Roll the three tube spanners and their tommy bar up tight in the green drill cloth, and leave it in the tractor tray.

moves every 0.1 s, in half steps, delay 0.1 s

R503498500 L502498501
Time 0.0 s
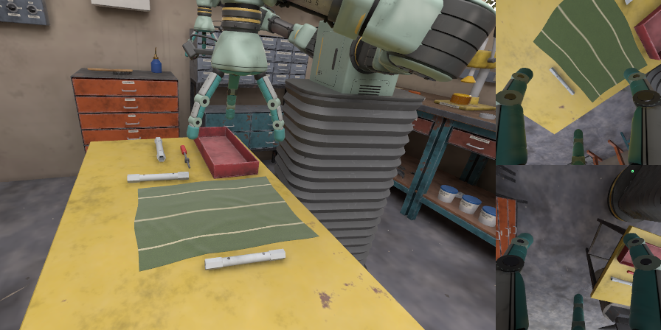C525 R454517572500600500515500401142t500418647i571541647m429541647e516474604 L498533364500600500485500599142t500582647i571459647m429459647e564493346

B500503502
B500512506
B500525512
R504494491 B501538518
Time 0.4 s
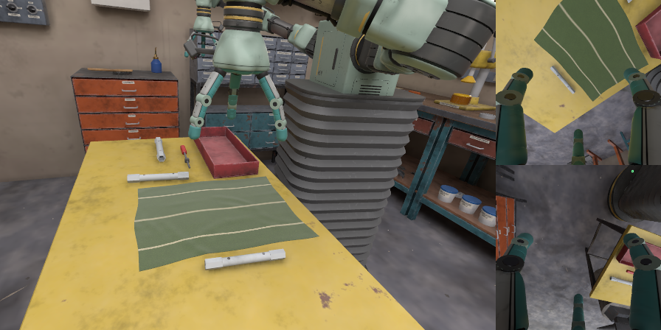C525 R453517569500600499516499401142t500418647i571541647m429541647e515474602 L500532362500600499484501599142t500582647i571459647m429459647e565493344

L506504485 B501549523
B500558528
B500564530
B500566532
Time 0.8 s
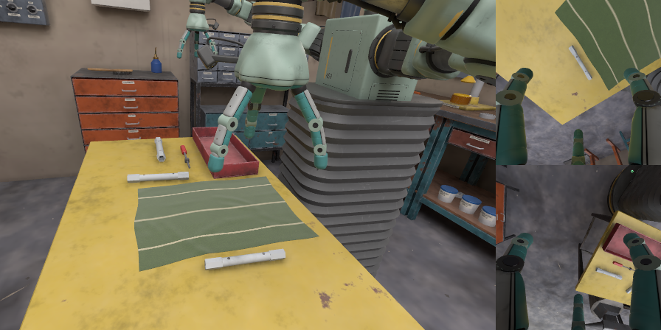C525 R451517538500600500523500403142t500418647i571541647m429541647e511473579 L511533334500600500477500597142t500582647i571459647m429459647e577493325

B500566531
B499563530
B500557527
R502498504 B500548524
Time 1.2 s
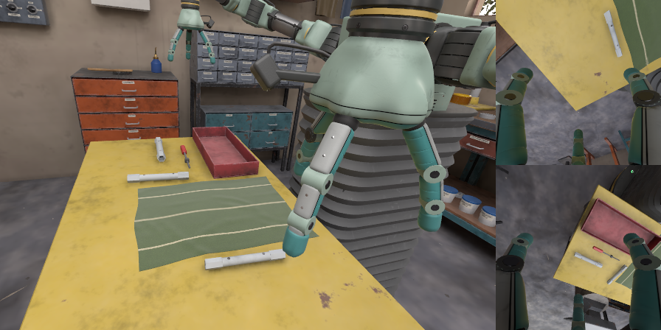C525 R452517500500600500531500405142t500418647i571541647m429541647e508474546 L529533302500600500469500595142t500582647i571459647m429459647e595493298

B500537518
B500525512
B501512506
hold
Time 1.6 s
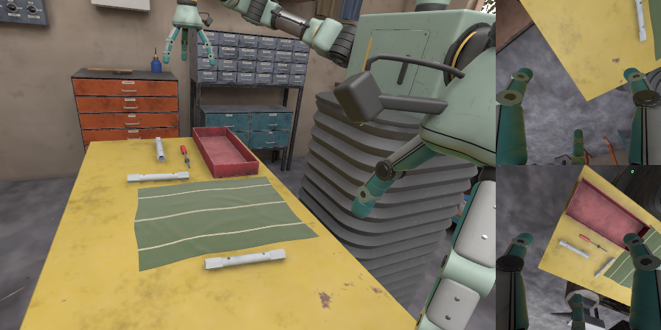C525 R454516480500600500535500406142t500418647i571541647m429541647e508474526 L540533285500600501465499594142t500582647i571459647m429459647e607493283

hold
hold
hold
hold
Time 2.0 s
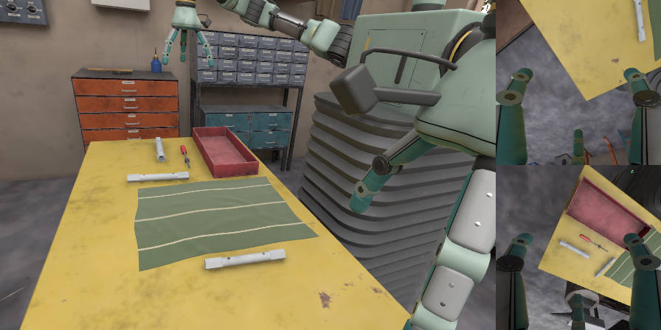C525 R453517481500600500535500406142t500418647i571541647m429541647e507474525 L540533287500600500465500594142t500582647i571459647m429459647e608493282

hold
hold
hold
hold
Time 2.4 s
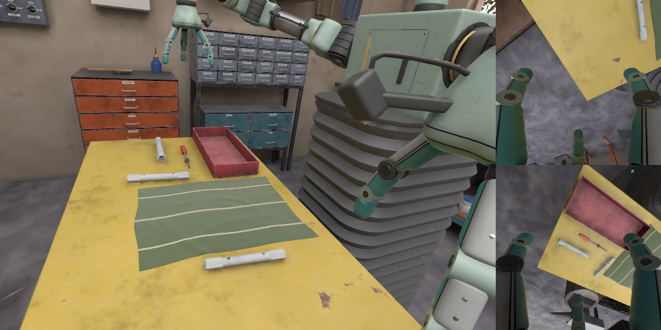C525 R454517480500600500535500406142t500418647i571541647m429541647e507474524 L540533286500600500465500594142t500582647i571459647m429459647e608493282

R490530493500474500500t500507500i494496500m506496500 L504516532500476500500t500492500i493504500m507504500
R480560484500446500500t500512500i490494500m510494500 L508536562500450500500t500488500i489506500m511506500
R469588474500422500500t500511500i490494500m510494500 L513554587500428500500t500489500i490506500m510506500
R463596472500414500500t500509499i491495499m509495499 L513560597500420500500t500491500i491505500m509505500
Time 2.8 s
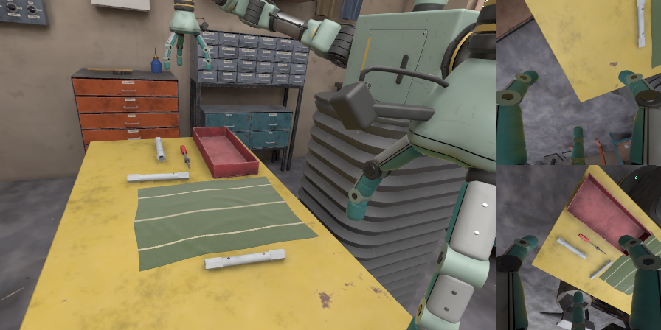C525 R452522479500600500550500413129t500427647i563536647m437536647e506475523 L541536291500600500451500587128t500572647i562464647m438464647e608494282

R462600474499414502500t500506500i491495500m509495500 L512560598500420500500t500494500i490506500m510506500
R463600472499414502500t500505500i490495500m510495500 L512560601500418500500t500495500i490506500m510506500
R464600475499414502500t500506500i490494500m510494500 L512560601502418501500t500495500i491506500m509506500
R463598472500412500500t500507500i490494500m510494500 L514560600502418501500t500493500i490506500m510506500
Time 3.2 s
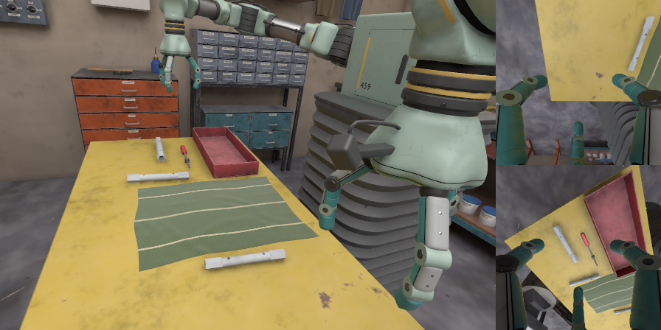C525 R446538474500600500584500446107t500436647i552530647m448530647e502482519 L542546307500600499419501558105t500564647i551471647m449471647e606502282

R463598472500412500500t500508500i490494500m510494500 L514560600502418501500t500492500i490506500m510505500
R463600472499412502500t500508500i490494500m510494500 L512560598500418500500t500492500i490505500m510505500
R463602472499412502500t500508500i490494500m510494500 L512560598500418500500t500492500i490506500m510506500
R465606473499416502500t500508500i489494500m510494500 L512560598500418500500t500491500i489506500m510506500e447566527
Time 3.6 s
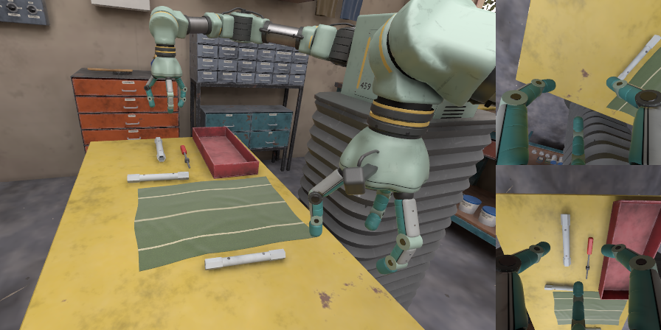C525 R439554470501600500600499491082t500445647i540523647m460523647e497489512 L544556322500600500401500517082t500555647i540477647m460477647e601512284

R470618477499428502500t500509500i490495500m510494500 L514560600500418500500t500491500i490506500m510506500e447560527
R478622482499444502500t500511500i495497500m505497500 L513558594500422500500t500489500i495503500m505503500e449554528
R488594489499464502500t500512500i496498500m504498500 L510542570502444501500t500488500i496502500m504502500e462538523
R496552495t500512500 L507522539502468501500i499501500e478520514
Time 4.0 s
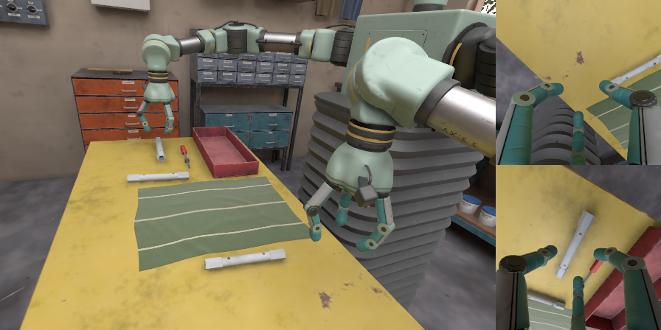C525 R434573466501600500595499530059t500457647i530518647m470517647e493498504 L545566338500600499403500474059t500543647i530483647m470483647e593522288

Rt500503499i493496498m507496498 Lt500496499i493504498m507504498
Rt500503500i499500500m501500500 L505500503500496500500t500496500i499500500m501501500
Rt500502500i501500500 Lt500494498i495503498m505503498
Lt500497500i502498501m498499501
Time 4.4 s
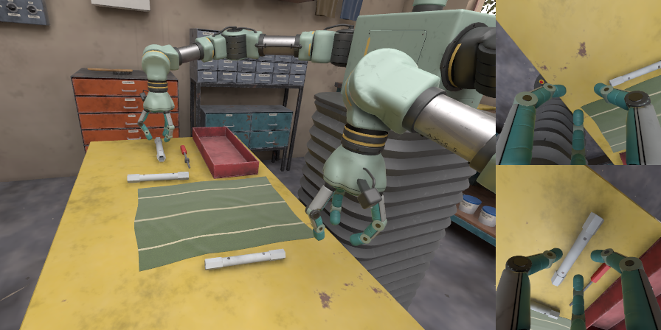C525 R434578466500600500594500535048t500465646i526516646m473515646e493502502 L546568341500600500406500465048t500535647i526485646m474485646e591524289

hold
R502498501 Li503498501m497498501
hold
R504496501 L503496500
R504494501
hold
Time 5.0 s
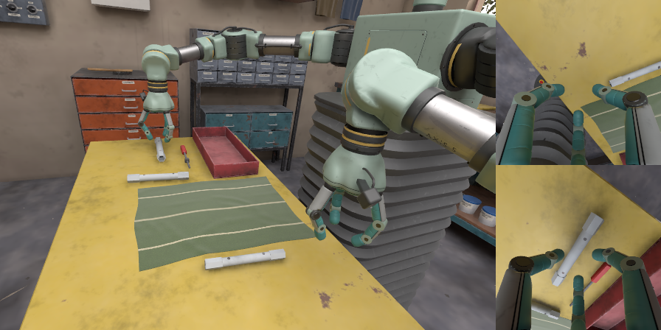C525 R434578466500600500594500534050t500467647i528516647m472517647e493502502 L545568341500600500406500465049t500533647i528483647m472484647e591524289

L503496500
hold
hold
R510516490
R514534480
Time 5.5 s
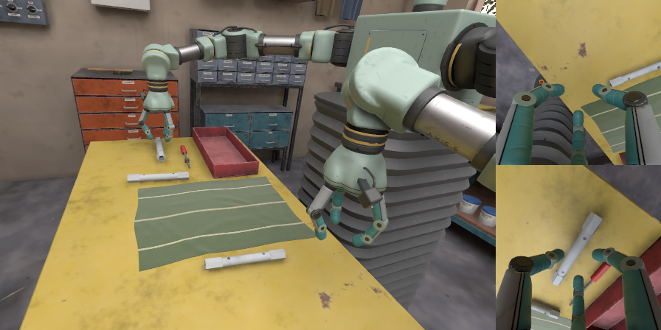C525 R434578466500600500594500534050t500467647i528516647m472517647e493502502 L546568341500600500406500465050t500533647i528483647m472484647e591524289

R514548480
R509550487
R505546496
R504542501
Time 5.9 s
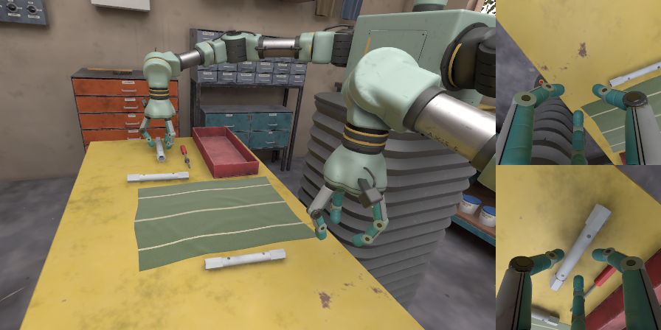C525 R435584463500600500594500535050t500467647i528516647m472517647e493506501 L546568341500600500406500465050t500533647i528483647m472484647e591524289

R504530501
hold
hold
hold
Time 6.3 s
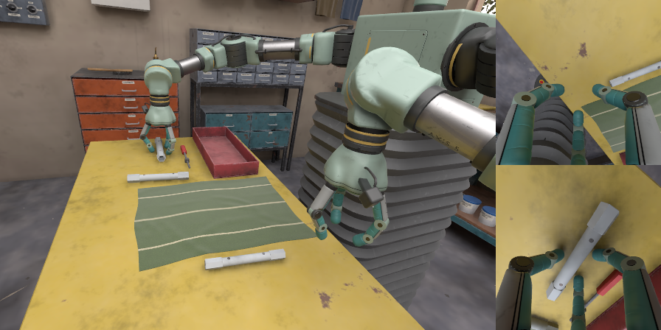C525 R435588463500600500594500534050t500467647i529516646m472517646e493508500 L546568341500600500406500465050t500533647i528483647m472484647e591524289

hold
R503504502t500508500i493497500m506496500
R503500502t500512500i490495500m509494500
Rt500512500m510494500
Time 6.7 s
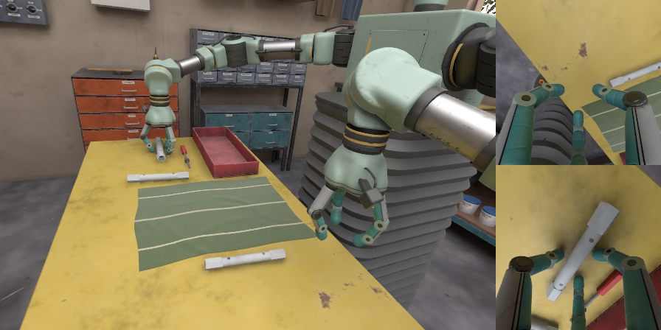C525 R435588463500600500594500534049t500468647i529516646m472517646e492508499 L546568341500600500406500465050t500533647i528483647m472484647e591524289

R503502502t500512500i490494500m510494500
Rt500502499i498499499m502499499
Rt500507496i493495496m507495495
Rt500512493i487491491m513491491
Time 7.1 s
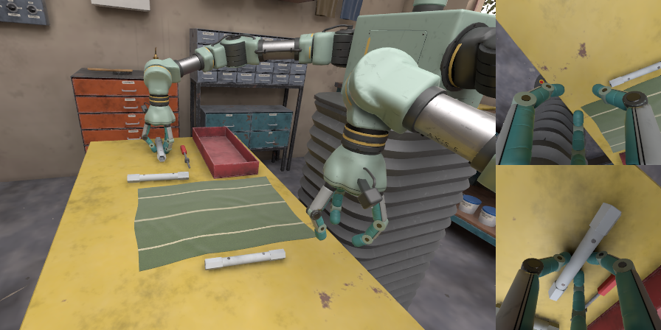C525 R435588463499600499594501535028t500478648i519512647m482512647e493508500 L546568341500600500406500465050t500533647i528483647m472484647e591524289

Rt500514493i485490491m515490491
Rt500514494
R506494502t500514494i492492495m508491495
R506464502i496492497m504492497
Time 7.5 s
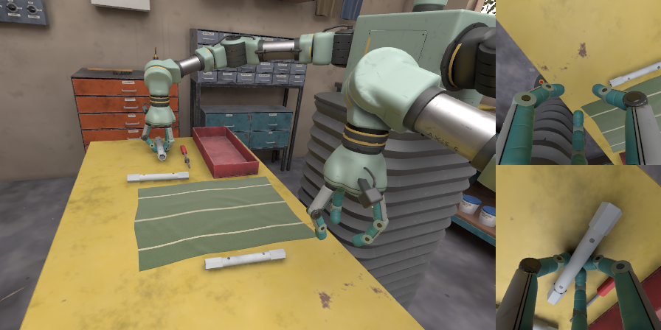C525 R435588463500600499594501535015t500479645i509509641m492510641e493508500 L546568341500600500406500465050t500533647i528483647m472484647e591524289

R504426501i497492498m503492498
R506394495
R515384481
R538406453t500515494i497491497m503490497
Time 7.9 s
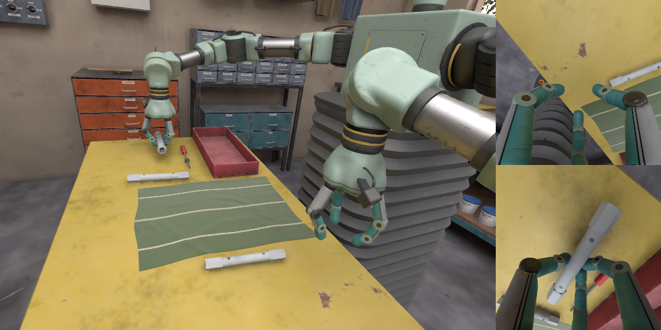C525 R435580463500600500594500534014t500479646i508509642m493509642e493504502 L545568341500600500406500465050t500533647i528483647m472484647e591524289

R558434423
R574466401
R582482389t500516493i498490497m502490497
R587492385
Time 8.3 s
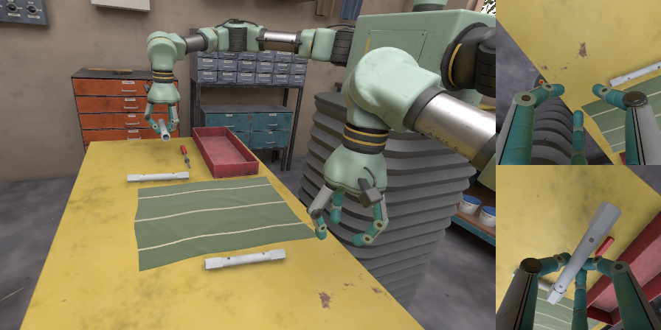C525 R443568453500600500594500534014t500479646i508509642m493509642e493496502 L546568341500600500406500465050t500533647i528483647m472484647e591524289

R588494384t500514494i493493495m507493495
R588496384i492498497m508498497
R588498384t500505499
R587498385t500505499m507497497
